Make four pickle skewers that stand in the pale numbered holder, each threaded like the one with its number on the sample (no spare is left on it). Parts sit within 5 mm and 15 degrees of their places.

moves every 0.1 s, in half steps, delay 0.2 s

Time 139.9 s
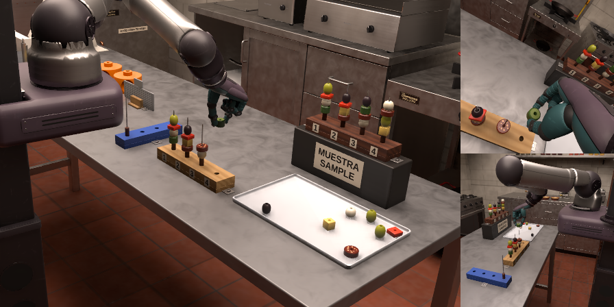C524 R501619580487598516578500563009t515530625i516562626m507545563r490542556l478542551e435544617

R475502506502498501500
hold
hold
hold
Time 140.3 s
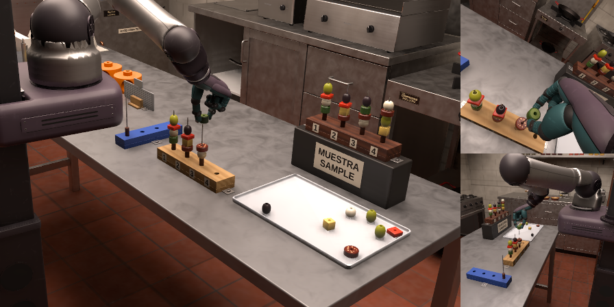C524 R495619582487598516576500564009t515530625i516562626m507545563r490542556l478542551e429544617

hold
R501500498
R501504498
R501508498
R502514496
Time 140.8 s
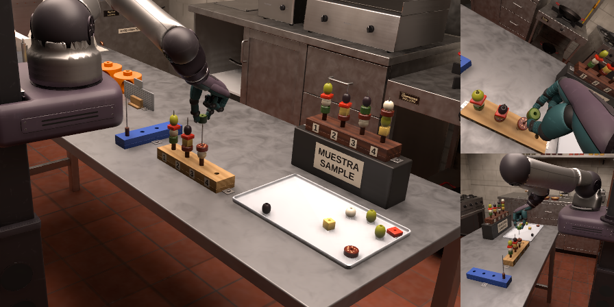C524 R494619583486598516576500565009t515530625i516562626m507545563r490542556l478542551e429544617

R502520496
R500526496
R499540497
R499552497
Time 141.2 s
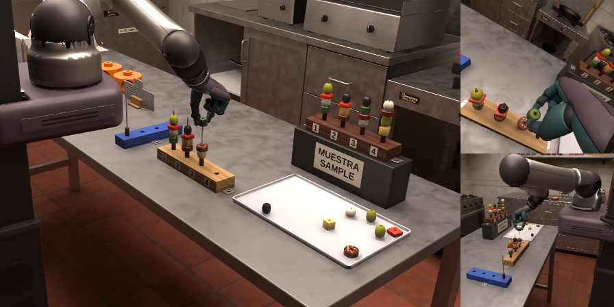C524 R495622582486598516576500565009t515530625i516562626m507545563r490542556l478542551e430545617

R499558497
R499554497e510542502
R499542497
R499530497
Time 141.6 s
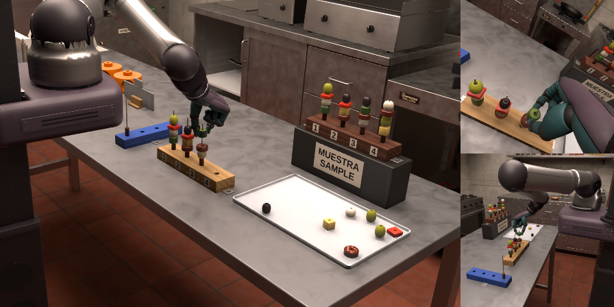C524 R495631583486598516576500565009t515530625i516562626m507545563r490542556l478542551e432551618

hold
hold
hold
hold
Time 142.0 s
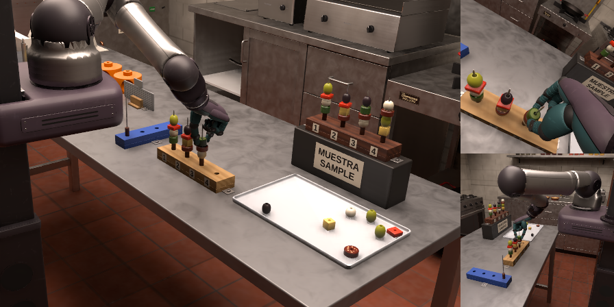C524 R495635583486598516576500565009t515530625i516562626m507545563r490542556l478542551e433554618

hold
hold
R502500496
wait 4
Rt501505499i501495499
R500498496t500501500i500499500
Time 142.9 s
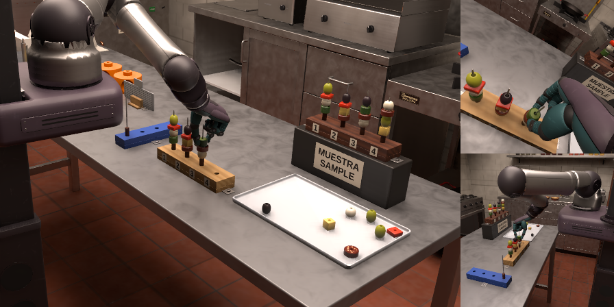C524 R495635582486598516576500565009t515530625i516562626m507545563r490542556l478542551e433554618

R505494489t500498500i500502500
R514488480t500496500i500504500
R528480462t500492499i500509499m500500502r500499502l500499501
R543472445500502500500t500498500i499503500m500501503r500497503l500500503
R554478430500510500500t500499500i499502500m500498507r500499506l500499504e590514486
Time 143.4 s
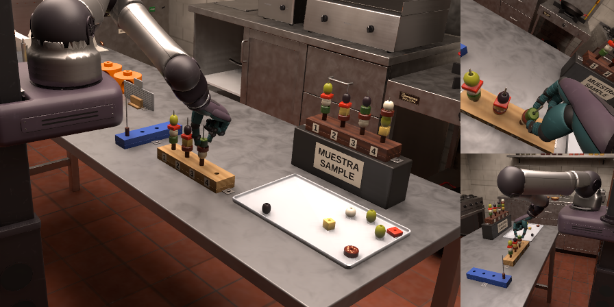C524 R497633580486598516576500565016t515525625i516567626m507545564r490542556l478542551e437554617

R558488426500522500500m499498508r500499504l501498506e588516481
R554500430500534500500t500501500m499498505r500500503
R547506436500542500500m500499503r500500502l500500502
R538508445500546500500m500500502r500500502l500500502
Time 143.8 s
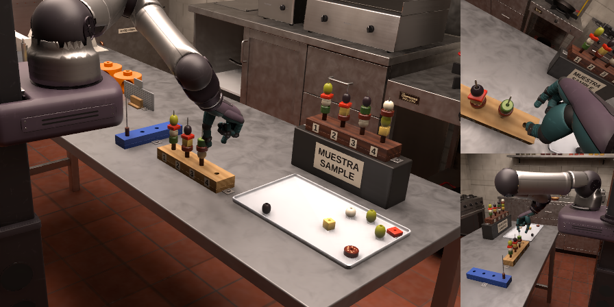C524 R506631570488598517582500557017t515524625i515569626m506543572r490540562l479540557e450556615

R534510450500548500500r500500502
R532510453500548500500r500500502l501499502
R532512455500550500500m500501501r500500502
R532512455501550498500e508494497
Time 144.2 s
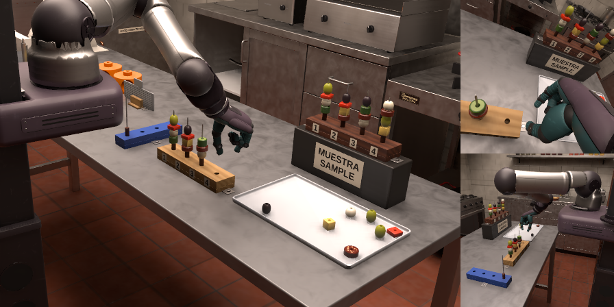C524 R512633562492598520594500534016t515525625i515569626m506543573r490540564l479540559e456555613

R532512455498550499500e504496495
R532512455498548499500
R532512455498548499500
R531514457500550500500
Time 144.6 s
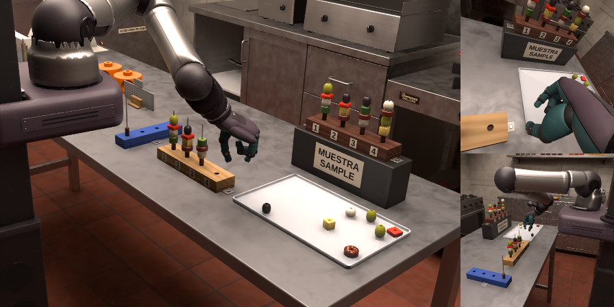C524 R517635555498598521600500508017t515525625i515569626m506544574r490540566l479539560e457553612

R531514457500550500500
R533514458500550500500
R533516456498550499500
R535520452498548499500
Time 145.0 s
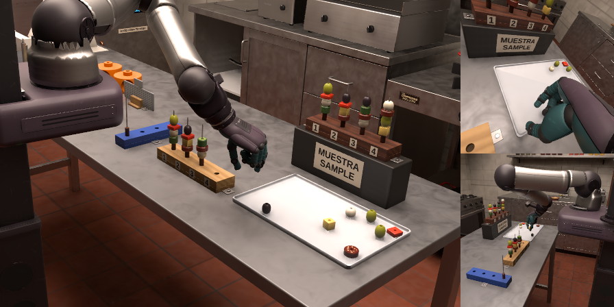C524 R523637548504598521598501480017t515525625i515569626m506544574r490540566l479539560e459551611

R539524449498546499500
R539532448498538499500
R538540451500526500500
R526538462500516500500
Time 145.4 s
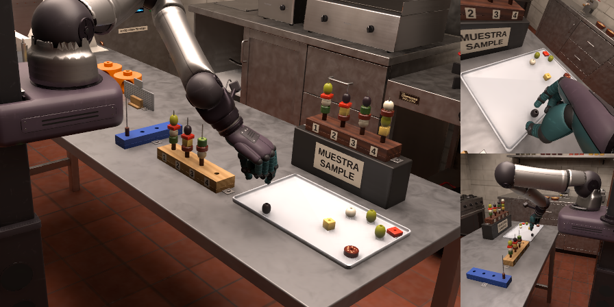C524 R529641541509598519590500456017t515525625i515569626m506544574r490540566l479539560e464549609

R515532476
R505520489
hold
hold
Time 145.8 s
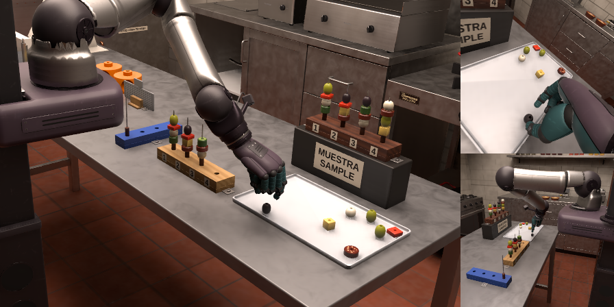C524 R532646536510598518587500450017t515525625i515569626m506544574r490540566l479539560e469554607

hold
hold
R502508496
R502518496
R502528496
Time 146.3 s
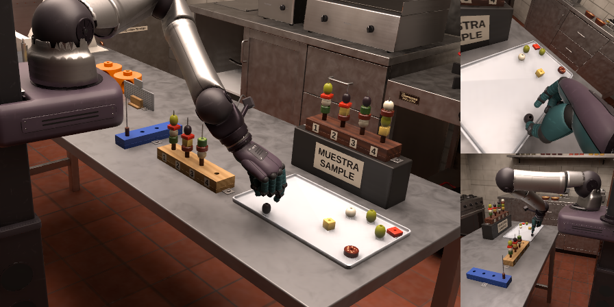C524 R532647536510598518587500450017t515525625i515569626m506544574r490540566l479539560e469555607

R499534497
R499534497
R499528497t500506500i501493500
R499520497
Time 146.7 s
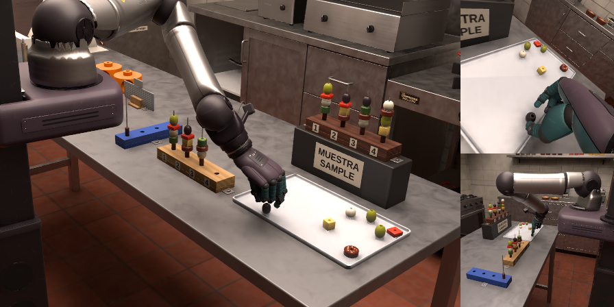C524 R533652536510598518587500450017t515525625i515569626m506544574r490540566l479539560e469560607

R501514498t500505500i501492500
Rt500505500i501493500
Rt500501499i500497499
Rt500505498i500494497m500500499l500500499
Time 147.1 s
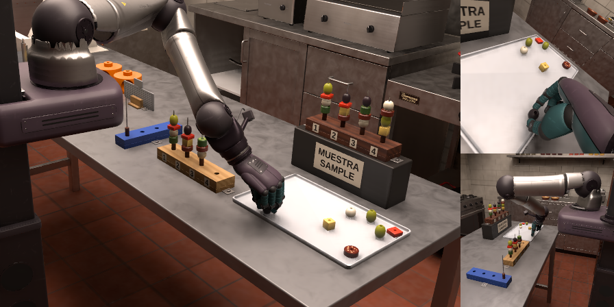C524 R533655536510598518587500450007t515530625i516562626m506544574r490540566l479539560e469562607

Rt501509497i501491496m500500497r500500497l500500497
hold
R499498497t500509498m500500497r500500497l501500497
R499488497i501493498m500500497r500500497l501501498
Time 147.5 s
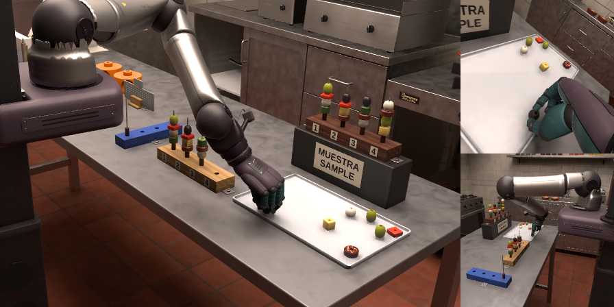C524 R533655536510598518587500450006t516531624i516560625m506544572r491540563l479539557e469562607

R498474499m500500497l501501498
R495452502m500500497r500500497l500500498
R490434508500496500500
R476424524500488500500i501492498m500500497r499500497l500500498
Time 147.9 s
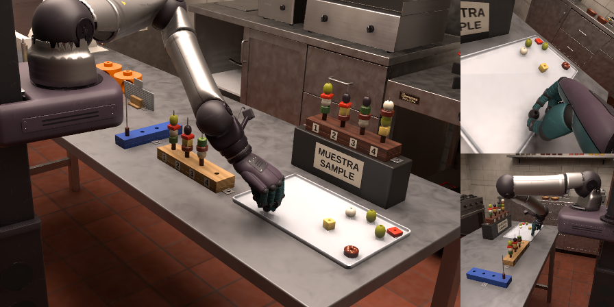C524 R533652536510598518587500450006t515531624i516560625m507544568r491540560l479540555e469560607

R464426541500478500500
R455436550500466500500m500500497r500501498l500501498
R454448552500458500500
R456458548500454500500m500501497
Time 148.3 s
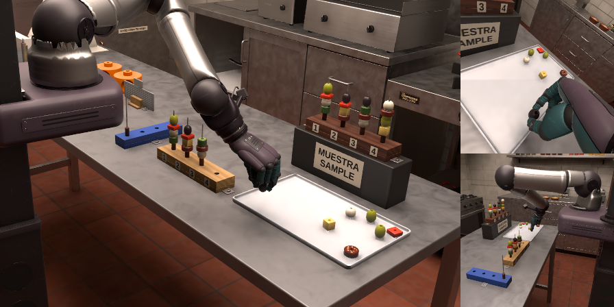C524 R528640542508598519591500459006t515531624i516561625m507544565r490540558l479540553e463550610

R460464548503452499500r499502499l500501499
R461466546503450499500
R462468544502450501500
R461468546502450501500
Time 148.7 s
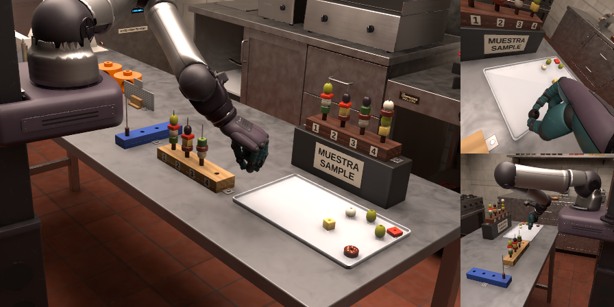C524 R521634550504598520599500484007t515531624i515561625m507545563r490542556l478541551e456549612

R462468544502450501500
R459468545502450501500
R459468545500450500500
R459470545500450500500
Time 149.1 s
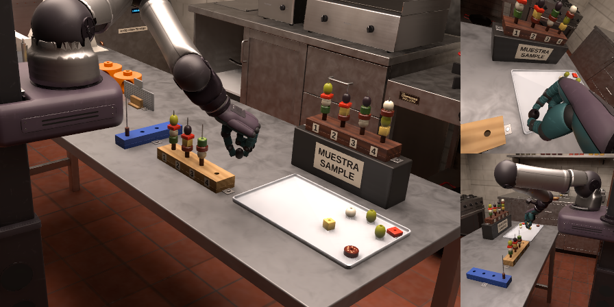C524 R515629557498598520599500512007t515531624i515561625m507545562r490542556l478542551e453548613

R461470546502450501500
R461472546502450501500
R460470548502450501500
R453470555502450501500e459490508
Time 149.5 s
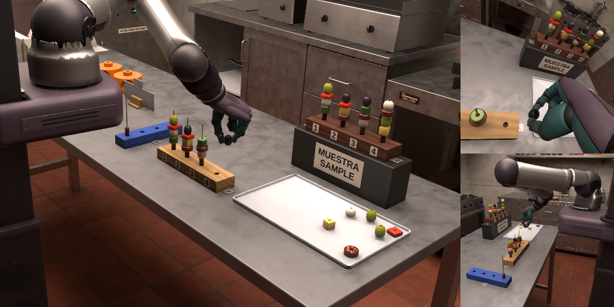C524 R508624565492598519592500538007t515531624i515561625m507545562r490542556l478542551e449546614

R447468564502454501500e438486511
R444474565502464501500e419484514
R447482559500476500500
R457492546
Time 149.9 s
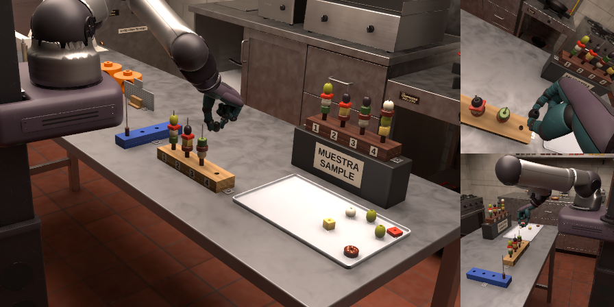C524 R501620575488598516580500560007t515531624i515561625m507545562r490542556l478542551e440544616

R470498532
R484500517
R492500507502500501500
hold
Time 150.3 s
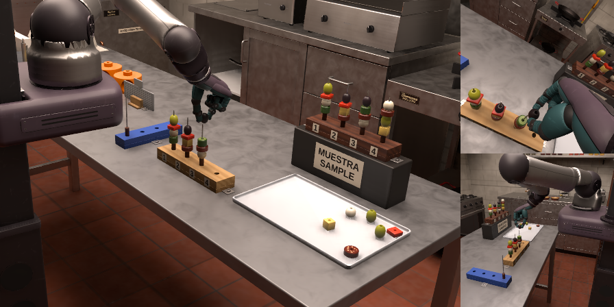C524 R495619582487598515576500564007t515531624i515561625m507545562r490542556l478542551e430542617

hold
hold
R499502497
R501506498
R501510498
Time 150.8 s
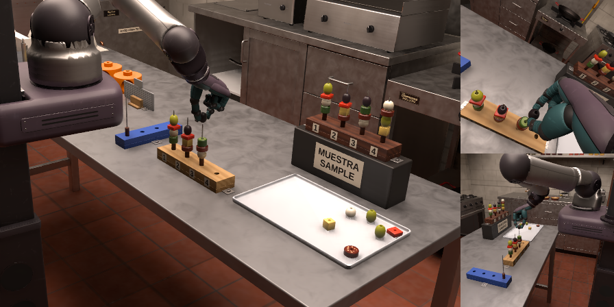C524 R494619582486598516576500564007t515531624i515561625m507545562r490542556l478542551e429542617

R502512496
R500514496
R500518496
R499526497
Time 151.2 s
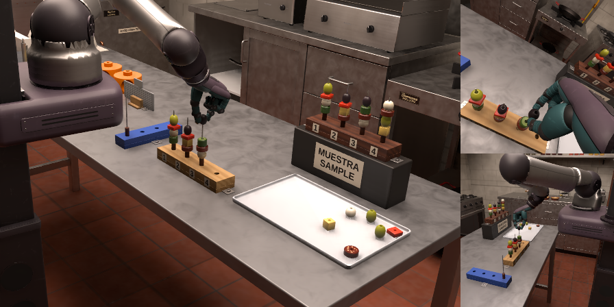C524 R495621582486598516577500564007t515531624i515561625m507545562r490542556l478542551e430543617

R499534497
R499538497
R499538497e507530503
R499530497e503528503
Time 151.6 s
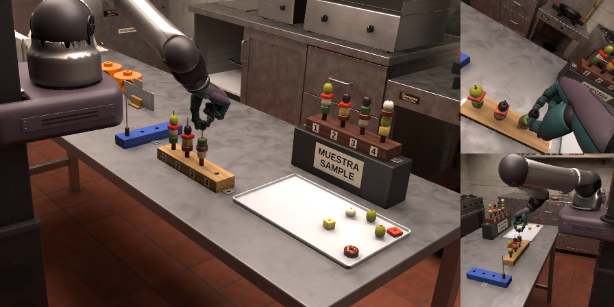C524 R495626582486598516576500564007t515531624i515561625m507545562r490542556l478542551e432546617

R499522497e501520503
hold
hold
hold
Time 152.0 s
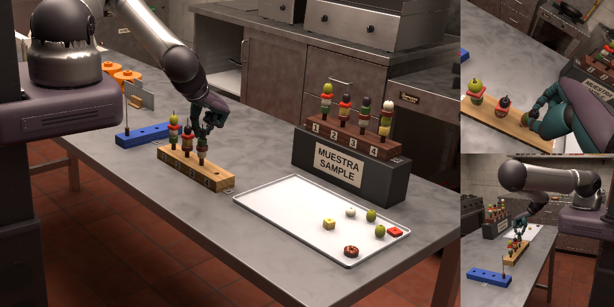C524 R495630582486598516576500564007t515531624i515561625m507545562r490542556l478542551e432549617

hold
Rt500504499i501496499
R499496497t499500500i500499500
R499486497t500498500i500502500
R499474497t500496500i499504500
R496452500t500494500i499507500m500500502r500499502l500499501
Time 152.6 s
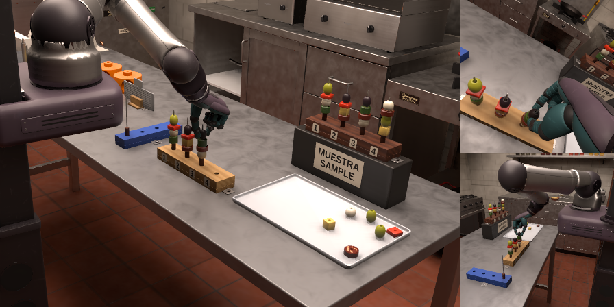C524 R495630582486598516577500564008t515530624i516561626m507545562r490542556l478542551e432549617

R490436507t500498500i499503500r500498503l500499504
R476434520500498500500t500501500m500499506r500499506l500499503e433450493
R456444535502496501500i500498500m500497506r500499504l501498503e406452490
R432462557503492503500m500499507l501499504e377456481
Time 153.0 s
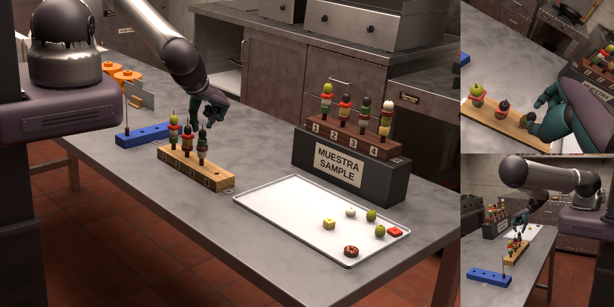C524 R494622583487598516577500564015t515526624i515567626m507545564r490541559l478540554e427542617

R413478575505486504500m499501504r500500502l501499504e359458471
R401494587507480508500m499501504r500500502l500500504e360464465
R394508592509476509500r500500502l500500502e372474457
R395526590509474509500m500500502r500500502e391488459
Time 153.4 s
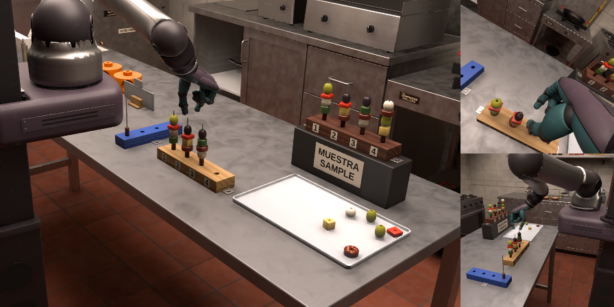C524 R483617593484597517573500568012t515528624i515566626m506544572r490540563l479539558e407536613

R397544589508472510500r500500502e410502465
R402562585508472510500e432520475
R409578579508472510500e451536486
R417586572508476510500e459548492
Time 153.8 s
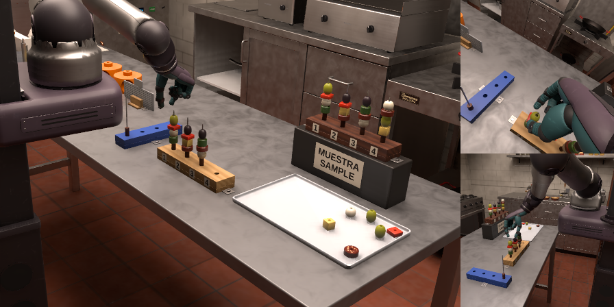C524 R466621608477596518562500578012t515528624i515565626m506544574r490540565l478539559e392535607

R424590564507480510500
R436584552
R449572540503492503500
R464554525
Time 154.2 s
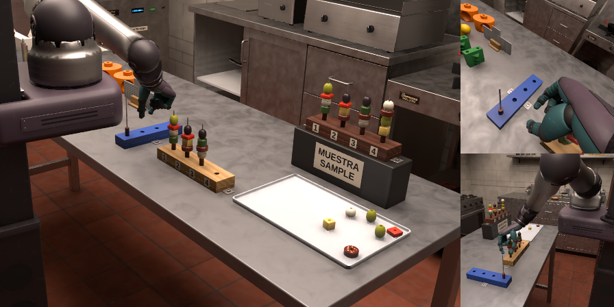C524 R453635620469593518552500586012t515528624i515565626m506544574r490540566l478539559e386543606

R475538515
R486522507
hold
hold
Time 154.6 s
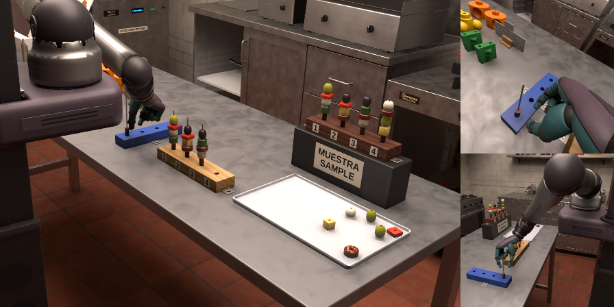C524 R447643625468593518549500587012t515528624i515565626m506544574r490540566l478539559e383547606

hold
hold
R495504502
R489510506
R482516510
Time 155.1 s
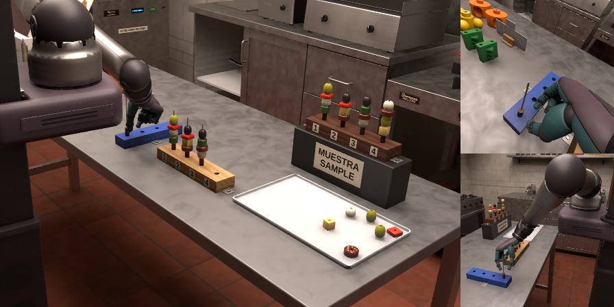C524 R446644625468593518549500587012t515528624i515565626m506544574r490540566l478539559e383547606

R477518512
R478516510
R479512508t500505500i501493500
R484506506
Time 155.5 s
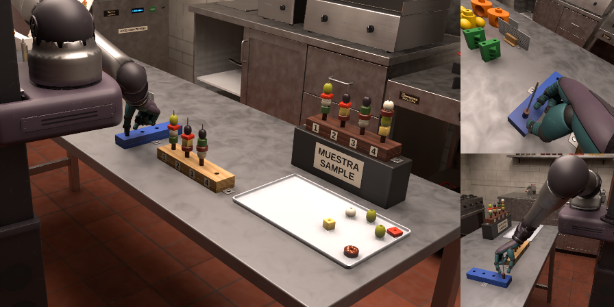C524 R443647627468593518549500587012t515528624i515565626m506544574r490540566l478539559e381548604

R489502506i501493500
Rt500504500i501493500
R497500501t500504500i501493500
Rt499500500i500497499
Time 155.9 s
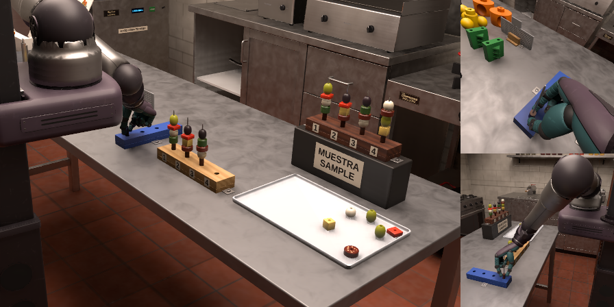C524 R441648628468593518550500587003t515533624i516558626m506544574r490540566l478539559e379547603

Rt501504498i501493497
Rt501509497i502490496m500500497r500500497l501500497
R499498497
R499488497m500500497r500500497
